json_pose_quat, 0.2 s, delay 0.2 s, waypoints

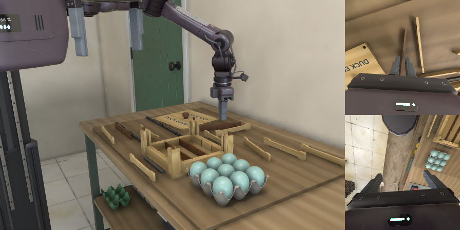R 440 6 381, 1 0 -100, 0 100 0, 110. L 258 659 65, 0 1 -100, 77 -64 0, 14. Base. Camera 889 -352 416, -63 72 -28, 76 65 -3
{"right": {"position": [0.440, 0.006, 0.381], "rotation": [0.004, -0.001, 1.000, -0.002], "gripper": 0.110}, "left": {"position": [0.258, 0.659, 0.065], "rotation": [0.003, -0.904, -0.427, -0.001], "gripper": 0.014}, "base": [0.000, 0.000, 0.000]}

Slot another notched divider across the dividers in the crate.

{"right": {"position": [0.441, 0.007, 0.381], "rotation": [0.003, -0.001, 1.000, -0.002]}, "left": {"position": [0.259, 0.659, 0.065], "rotation": [0.003, -0.903, -0.430, 0.000]}, "base": [0.001, 0.000, -0.001]}
